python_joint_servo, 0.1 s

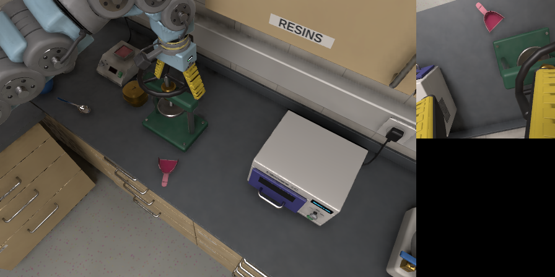R joints -48 35 32 4 -16 -37 -20, 753 -15 402, 0 0 -100, 0 100 0, 92. Torso joints 533. Base. Camera 403 -351 928, 43 30 -85, 58 -82 0
arm.servo_j([-0.837, 0.618, 0.551, 0.066, -0.273, -0.651, -0.352])
arm.gripper.move(0.092)
torso.move(0.533)
base.move(0.000, 0.000, 0.000)

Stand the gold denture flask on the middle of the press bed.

arm.servo_j([-0.835, 0.618, 0.550, 0.066, -0.273, -0.651, -0.352])
base.move(0.000, 0.035, 0.000)
